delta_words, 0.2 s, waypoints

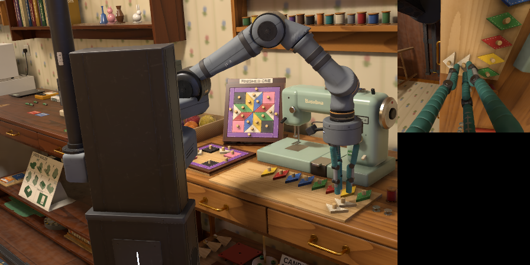R 356 553 1250, 0 100 0, -10 0 100, 22. Base. Camera 1376, -2 28 96, 100 8 0

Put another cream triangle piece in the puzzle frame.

R right 2 down 6 near 3 tipaway 0 B500500500
